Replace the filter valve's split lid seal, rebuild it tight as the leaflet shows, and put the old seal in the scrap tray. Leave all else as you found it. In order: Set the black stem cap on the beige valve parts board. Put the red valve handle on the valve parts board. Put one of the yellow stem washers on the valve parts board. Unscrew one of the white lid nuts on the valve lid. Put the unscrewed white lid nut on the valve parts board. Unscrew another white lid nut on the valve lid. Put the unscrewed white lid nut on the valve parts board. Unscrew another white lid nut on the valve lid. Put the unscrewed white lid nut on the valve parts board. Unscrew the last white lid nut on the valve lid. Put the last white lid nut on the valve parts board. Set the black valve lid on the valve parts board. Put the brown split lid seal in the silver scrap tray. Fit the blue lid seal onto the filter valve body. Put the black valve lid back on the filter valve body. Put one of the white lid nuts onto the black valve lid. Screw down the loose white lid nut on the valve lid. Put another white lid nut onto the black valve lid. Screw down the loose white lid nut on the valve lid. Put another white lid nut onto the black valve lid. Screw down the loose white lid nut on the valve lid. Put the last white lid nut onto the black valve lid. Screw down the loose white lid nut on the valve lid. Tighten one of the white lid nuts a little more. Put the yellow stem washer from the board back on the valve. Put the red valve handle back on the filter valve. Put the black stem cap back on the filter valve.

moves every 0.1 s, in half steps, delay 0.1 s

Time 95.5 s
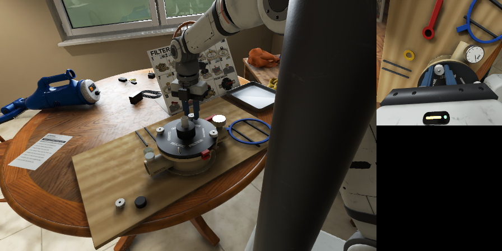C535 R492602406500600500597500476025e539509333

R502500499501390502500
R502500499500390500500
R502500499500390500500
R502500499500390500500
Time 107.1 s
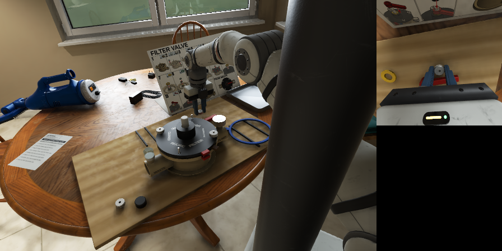C535 R499626446500600500591500542025e535541365

R499518498500508500500
R500506500
hold
hold
R500502500500500500514
R500502500500500500511
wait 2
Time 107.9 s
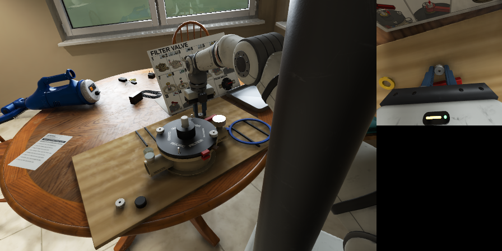C535 R499627446500600500592500540025e535542365

hold
hold
hold
hold
hold
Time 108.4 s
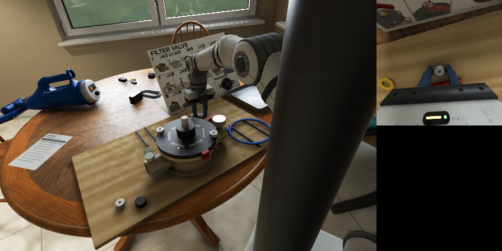C535 R499627446500600500592500540036e535542365

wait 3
R502476499500510500507
R502452495500520500500
R502434483500528500500
R504432469499534498500
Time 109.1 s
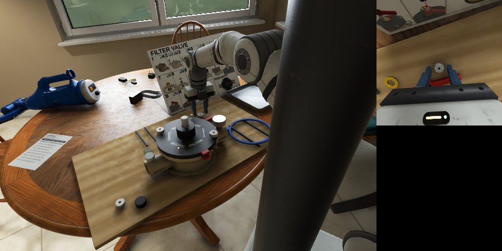C535 R499619445500600500596500527043e536537362

R507436453500534500500
R509446441498534501500
R510454434498536501500
R508460430499536498500
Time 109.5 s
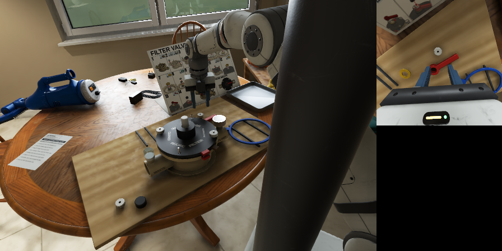C535 R501607433500600500600500501043e539523352

R509462427499534498500
R510468426498534501500
R511472424498534501500
R510474422500534500500
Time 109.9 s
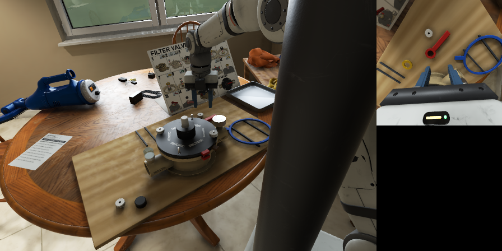C535 R503600419500600500597500478043e543510338

R510478422499534498500
R512480421497536499500
R512484421498534501500
R512486421500534500500
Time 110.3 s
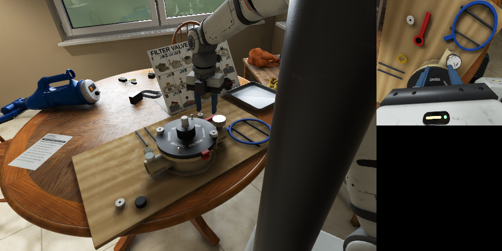C535 R506595399500600500587500450043e548501324

R512490421499534498500
R510496422497534499500
R510504434498530501500
R507510451498524501500
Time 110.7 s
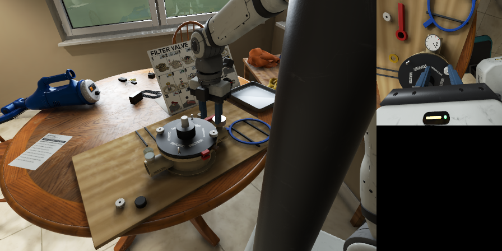C535 R509595383500600500572500430043e553496312

R504508473
R501502493500504500500
hold
hold
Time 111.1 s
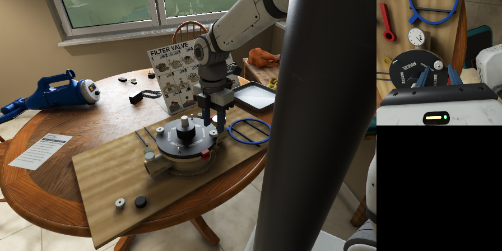C535 R509596379500600500567500426043e553495310

R499510503
R499520503
R499522503
R500520500
